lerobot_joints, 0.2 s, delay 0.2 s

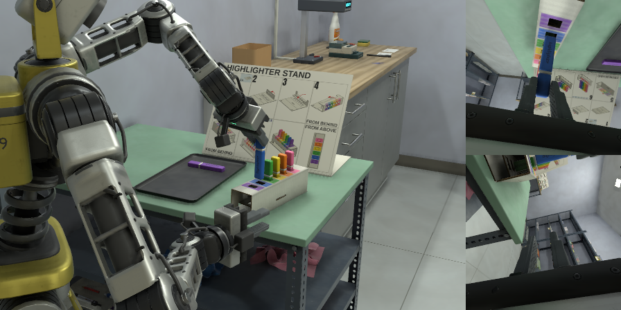R joints 9 48 -61 119 -72 -41 16, 423 -106 917, 92 39 0, 0 -1 100, 22. L joints 111 11 -114 105 66 -89 120, 498 67 1034, 63 33 -71, -43 90 3, 21. Torso joints 439. Base. Camera -81 -1064 1434, 39 86 -33, 91 -41 1
{"right_j1.pos": 9.3, "right_j2.pos": 47.8, "right_j3.pos": -61.5, "right_j4.pos": 118.9, "right_j5.pos": -72.1, "right_j6.pos": -41.0, "right_j7.pos": 15.9, "right_grip.pos": 20, "left_j1.pos": 110.8, "left_j2.pos": 11.5, "left_j3.pos": -113.9, "left_j4.pos": 104.8, "left_j5.pos": 65.6, "left_j6.pos": -88.8, "left_j7.pos": 119.7, "left_grip.pos": 19, "t1.pos": 439.2, "forward.pos": 0.0, "left.pos": 0.0, "turn_left.pos": 0.0}

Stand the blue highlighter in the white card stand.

{"right_j1.pos": 9.3, "right_j2.pos": 47.8, "right_j3.pos": -61.5, "right_j4.pos": 118.9, "right_j5.pos": -72.1, "right_j6.pos": -41.0, "right_j7.pos": 15.9, "right_grip.pos": 20, "left_j1.pos": 108.9, "left_j2.pos": 11.6, "left_j3.pos": -115.2, "left_j4.pos": 103.8, "left_j5.pos": 63.6, "left_j6.pos": -87.6, "left_j7.pos": 119.9, "left_grip.pos": 0, "t1.pos": 439.1, "forward.pos": 0.0, "left.pos": 0.0, "turn_left.pos": 0.0}
